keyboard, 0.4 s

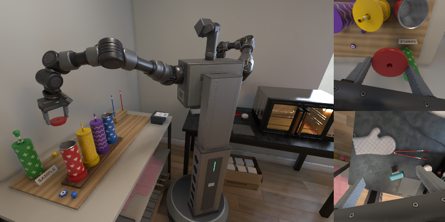R 522 347 1571, 0 100 0, 97 0 23, 110. L -541 357 672, -21 97 12, -49 0 -87, 74. Base. Camera 1532, 0 43 90, 100 0 0

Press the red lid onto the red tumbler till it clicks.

L> d18 f15 s19 e12 x19
